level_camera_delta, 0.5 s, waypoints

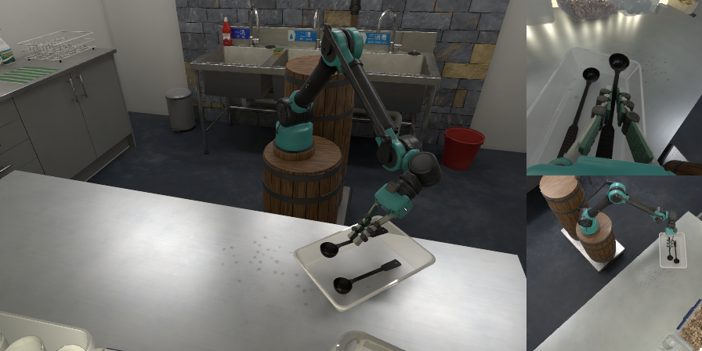R 232 673 717, -73 56 -39, -47 0 88, 9. Camera 770, -2 55 84, 100 3 0

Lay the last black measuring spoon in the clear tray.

R498538500500499499497
